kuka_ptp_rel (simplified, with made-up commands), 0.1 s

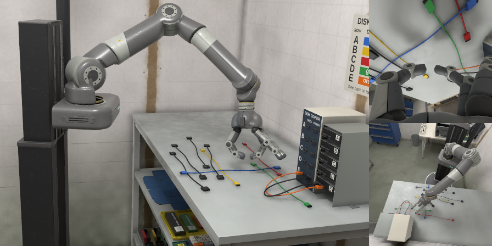R joints -36 56 -52 95 26 53 -20, 662 -65 66, 7 -23 -97, 92 -36 15, 17, tips 0 -22 158, 30 123 158, 0 19 160, -30 124 157. Torso joints 773. Base. Camera 432 -1663 613, 0 97 -26, 100 2 5

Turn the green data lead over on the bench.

PTP_REL {A1 -1.64, A2 -0.13, A3 0.66, A4 0.05, A5 -3.97, A6 -1.25, A7 1.42}
GRIP(16.9)
SET_torso({t1 1.5})
